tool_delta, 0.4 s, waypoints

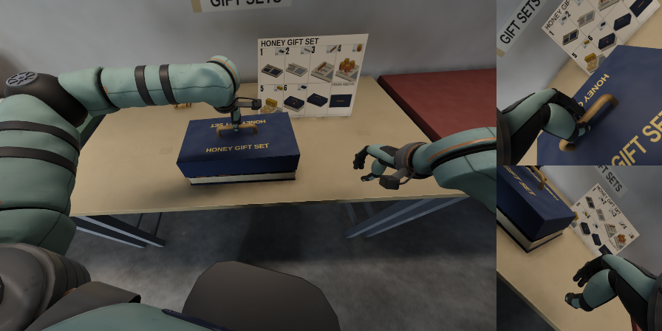R 276 368 231, -1 100 0, -4 0 100, 22, tips 13 22 104, 18 57 105, 3 56 105. L -52 355 400, 2 99 -11, 1 -11 -99, 4, tips 13 -31 104, 19 -47 105, 3 -48 105. Base. Camera 509, -3 82 58, 100 4 0

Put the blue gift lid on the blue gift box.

R500500500500500500499t500500500i500500500m500500500 L506506504500500500496t503477490i497517492m500509495 B500500500
